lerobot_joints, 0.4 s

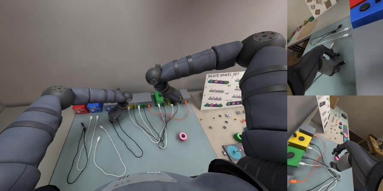R joints 107 28 -119 111 -85 102 2, 440 -200 232, 5 -2 -100, -23 -97 0, 25, tips 15 27 125, 24 67 125, 6 67 125, -10 41 66, -22 40 59. L joints 78 13 -119 76 -94 94 5, 481 152 35, 5 2 -100, 45 -89 0, 24, tips 15 -27 124, 23 -66 125, 6 -67 125, -10 -40 66, -21 -39 60. Torso joints 773. Base. Head -7 50. Camera 127 -9 681, 64 -8 -77, -12 -99 0
{"right_j1.pos": 107.2, "right_j2.pos": 27.8, "right_j3.pos": -119.3, "right_j4.pos": 111.3, "right_j5.pos": -84.6, "right_j6.pos": 102.5, "right_j7.pos": 2.3, "right_grip.pos": 26, "right_thumb_x.pos": 14.9, "right_thumb_y.pos": 26.5, "right_thumb_z.pos": 124.5, "right_index_x.pos": 23.8, "right_index_y.pos": 66.5, "right_index_z.pos": 125.3, "right_middle_x.pos": 6.5, "right_middle_y.pos": 67.1, "right_middle_z.pos": 124.9, "right_ring_x.pos": -9.8, "right_ring_y.pos": 40.6, "right_ring_z.pos": 65.9, "right_little_x.pos": -21.8, "right_little_y.pos": 39.5, "right_little_z.pos": 59.3, "left_j1.pos": 78.4, "left_j2.pos": 12.6, "left_j3.pos": -118.7, "left_j4.pos": 75.7, "left_j5.pos": -94.1, "left_j6.pos": 94.2, "left_j7.pos": 5.2, "left_grip.pos": 25, "left_thumb_x.pos": 15.0, "left_thumb_y.pos": -27.2, "left_thumb_z.pos": 124.3, "left_index_x.pos": 23.5, "left_index_y.pos": -66.4, "left_index_z.pos": 125.4, "left_middle_x.pos": 6.1, "left_middle_y.pos": -66.8, "left_middle_z.pos": 125.4, "left_ring_x.pos": -9.7, "left_ring_y.pos": -40.4, "left_ring_z.pos": 66.2, "left_little_x.pos": -21.5, "left_little_y.pos": -39.2, "left_little_z.pos": 59.5, "t1.pos": 773.4, "forward.pos": 0.0, "left.pos": 0.0, "turn_left.pos": 0.0, "pan.pos": -6.9, "tilt.pos": 49.9}

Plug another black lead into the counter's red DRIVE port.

{"right_j1.pos": 107.2, "right_j2.pos": 27.8, "right_j3.pos": -119.3, "right_j4.pos": 111.2, "right_j5.pos": -84.5, "right_j6.pos": 102.5, "right_j7.pos": 2.3, "right_grip.pos": 26, "right_thumb_x.pos": 14.8, "right_thumb_y.pos": 26.7, "right_thumb_z.pos": 124.5, "right_index_x.pos": 23.8, "right_index_y.pos": 67.3, "right_index_z.pos": 125.1, "right_middle_x.pos": 6.4, "right_middle_y.pos": 67.1, "right_middle_z.pos": 124.9, "right_ring_x.pos": -9.9, "right_ring_y.pos": 40.6, "right_ring_z.pos": 65.5, "right_little_x.pos": -21.6, "right_little_y.pos": 39.5, "right_little_z.pos": 59.3, "left_j1.pos": 76.2, "left_j2.pos": 11.4, "left_j3.pos": -119.5, "left_j4.pos": 71.9, "left_j5.pos": -95.4, "left_j6.pos": 92.4, "left_j7.pos": 3.6, "left_grip.pos": 26, "left_thumb_x.pos": 15.1, "left_thumb_y.pos": -27.0, "left_thumb_z.pos": 124.4, "left_index_x.pos": 23.9, "left_index_y.pos": -66.5, "left_index_z.pos": 125.4, "left_middle_x.pos": 6.3, "left_middle_y.pos": -66.6, "left_middle_z.pos": 125.4, "left_ring_x.pos": -10.2, "left_ring_y.pos": -40.4, "left_ring_z.pos": 66.2, "left_little_x.pos": -21.1, "left_little_y.pos": -38.5, "left_little_z.pos": 59.6, "t1.pos": 773.5, "forward.pos": -0.1, "left.pos": 0.0, "turn_left.pos": 0.0, "pan.pos": -6.9, "tilt.pos": 49.9}
